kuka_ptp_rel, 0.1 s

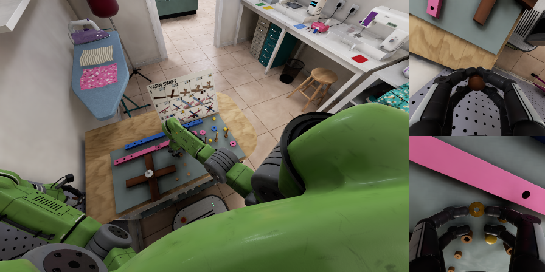R joints -21 -9 72 20 149 100 -122, 488 -40 7, 0 0 -100, 39 -92 0, 24, tips 18 -20 131, 18 20 130, -18 19 130, -18 -21 131. L joints 38 -33 87 65 105 165 90, 357 414 193, 0 0 -100, -92 -39 0, 0, tips 19 5 146, 18 -8 145, -18 -13 147, -18 12 146. Torso joints 669. Base. Camera 94 -27 789, 47 -21 -86, -42 -91 0

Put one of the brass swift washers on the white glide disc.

R: PTP_REL {A1 -0.03, A2 0.15, A3 -0.16, A4 -0.05, A5 0.03, A6 -0.06, A7 0.06}
R: GRIP(19.9)
R: SET_thumb({thumb_x 0.0, thumb_y -1.8, thumb_z 0.0})
R: SET_index({index_x 0.0, index_y 1.1, index_z 0.6})
R: SET_middle({middle_x 0.0, middle_y -1.6, middle_z 0.0})
R: SET_ring({ring_x 0.0, ring_y 1.2, ring_z 0.1})
L: PTP_REL {A1 -0.02, A2 0.05, A3 -0.03, A4 -0.03, A5 0.00, A6 0.00, A7 0.02}
